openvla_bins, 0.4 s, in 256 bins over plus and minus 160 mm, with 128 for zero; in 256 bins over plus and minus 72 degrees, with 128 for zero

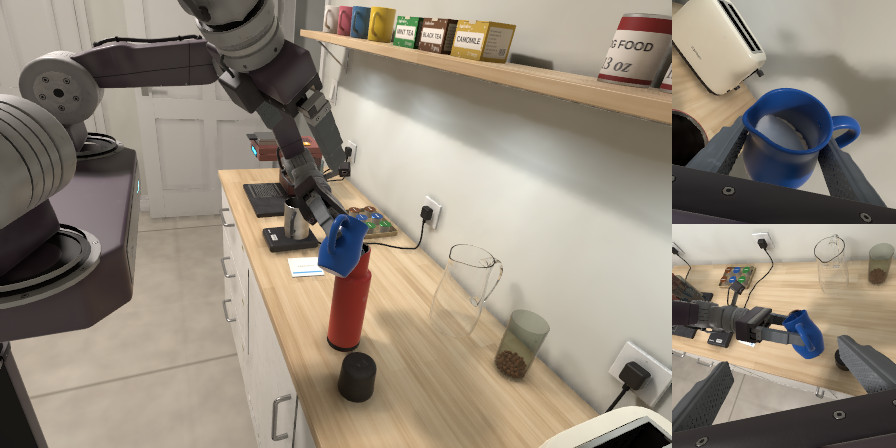R -44 -113 496, 24 40 89, 72 53 -44, 110. L 17 34 692, 38 64 -67, -53 -44 -73, 71. Camera 647, 11 -88 -46

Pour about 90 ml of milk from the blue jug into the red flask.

128 128 128 128 128 128 255 130 124 128 117 125 133 127
